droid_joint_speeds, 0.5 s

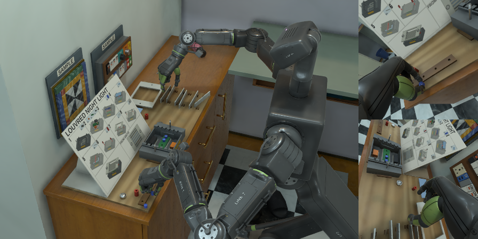R joints 89 59 -88 80 113 -62 -41, 548 -298 143, 0 1 -100, 55 83 0, 36, tips 15 11 124, 15 82 126, 6 43 74, -10 40 66, -22 39 59. L joints 43 58 -55 125 36 -77 57, 447 218 43, 0 0 -100, -100 5 0, 0, tips 15 -35 124, 17 -57 126, 6 -44 70, -9 -40 62, -21 -39 56. Torso joints 355. Base. Camera 60 1225 1181, 22 -76 -61, -96 -29 2

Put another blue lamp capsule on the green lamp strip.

[0.00, 0.00, 0.00, 0.00, 0.00, 0.00, 0.00, 0.62, 0.000, 0.000, 0.000, 0.000, 0.000, 0.000, 0.000, 0.000, 0.000, 0.000, 0.000, 0.000, 0.000, 0.000, 0.000, 0.09, 0.01, 0.06, 0.04, 0.12, -0.10, -0.03, 1.00, 0.000, 0.000, 0.000, 0.000, 0.000, 0.000, 0.000, 0.000, -0.009, -0.002, -0.002, -0.008, -0.001, -0.003, -0.006, 0.000, 0.000, 0.000, 0.000]
